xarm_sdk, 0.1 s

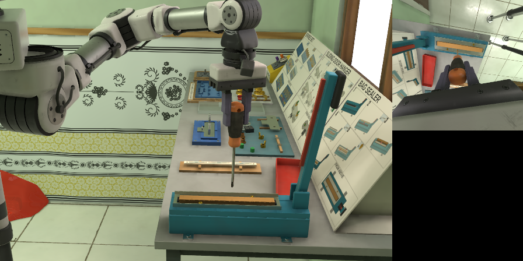R 653 -19 1085, 0 0 -100, -100 -8 0, 31. Base. Camera 311 -921 1423, 25 90 -36, 96 -27 1
arm.set_servo_cartesian([652.9, -19.1, 1084.8, 179.8, 0.2, -85.6])
arm.set_gripper_position(242)
base.move(0.0, 0.0, 0.0)

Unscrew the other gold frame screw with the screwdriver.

arm.set_servo_cartesian([666.0, -18.7, 1085.9, 179.8, 0.1, -114.2])
arm.set_gripper_position(167)
base.move(-0.1, 0.0, 0.0)
